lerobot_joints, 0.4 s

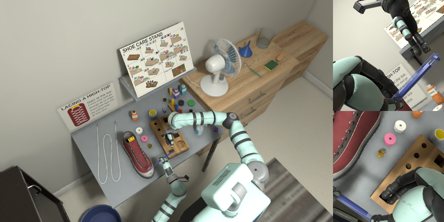R joints 84 46 -64 89 122 -105 109, 503 -79 195, -56 27 -79, 79 -13 -60, 29, tips 13 19 105, 17 60 105, 3 60 105. L joints 29 21 -59 116 -36 -79 104, 474 0 145, 82 -18 -54, -55 -3 -83, 5, tips 13 -28 104, 17 -46 105, 4 -45 105. Torso joints 233. Base. Camera 42 364 1505, 42 -36 -83, -62 -78 3
{"right_j1.pos": 84.5, "right_j2.pos": 46.3, "right_j3.pos": -63.7, "right_j4.pos": 89.5, "right_j5.pos": 122.3, "right_j6.pos": -105.2, "right_j7.pos": 108.9, "right_grip.pos": 35, "right_thumb_x.pos": 13.0, "right_thumb_y.pos": 18.8, "right_thumb_z.pos": 104.5, "right_index_x.pos": 17.4, "right_index_y.pos": 59.7, "right_index_z.pos": 105.0, "right_middle_x.pos": 3.0, "right_middle_y.pos": 60.1, "right_middle_z.pos": 104.8, "left_j1.pos": 28.9, "left_j2.pos": 20.6, "left_j3.pos": -58.7, "left_j4.pos": 116.0, "left_j5.pos": -36.4, "left_j6.pos": -78.7, "left_j7.pos": 103.8, "left_grip.pos": 6, "left_thumb_x.pos": 12.7, "left_thumb_y.pos": -27.5, "left_thumb_z.pos": 104.4, "left_index_x.pos": 17.0, "left_index_y.pos": -45.6, "left_index_z.pos": 105.0, "left_middle_x.pos": 4.3, "left_middle_y.pos": -45.0, "left_middle_z.pos": 105.2, "t1.pos": 232.5, "forward.pos": 0.0, "left.pos": 0.0, "turn_left.pos": 0.0}

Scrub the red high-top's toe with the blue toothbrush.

{"right_j1.pos": 91.4, "right_j2.pos": 35.1, "right_j3.pos": -73.1, "right_j4.pos": 80.7, "right_j5.pos": 126.3, "right_j6.pos": -114.9, "right_j7.pos": 111.0, "right_grip.pos": 35, "right_thumb_x.pos": 12.6, "right_thumb_y.pos": 18.5, "right_thumb_z.pos": 104.5, "right_index_x.pos": 17.4, "right_index_y.pos": 59.8, "right_index_z.pos": 105.0, "right_middle_x.pos": 3.0, "right_middle_y.pos": 60.2, "right_middle_z.pos": 104.8, "left_j1.pos": 28.9, "left_j2.pos": 20.6, "left_j3.pos": -58.7, "left_j4.pos": 116.0, "left_j5.pos": -36.3, "left_j6.pos": -78.7, "left_j7.pos": 103.8, "left_grip.pos": 0, "left_thumb_x.pos": 13.7, "left_thumb_y.pos": -46.4, "left_thumb_z.pos": 97.4, "left_index_x.pos": 16.6, "left_index_y.pos": -34.3, "left_index_z.pos": 100.1, "left_middle_x.pos": 4.0, "left_middle_y.pos": -37.7, "left_middle_z.pos": 101.6, "t1.pos": 232.5, "forward.pos": 0.0, "left.pos": 0.0, "turn_left.pos": 0.0}
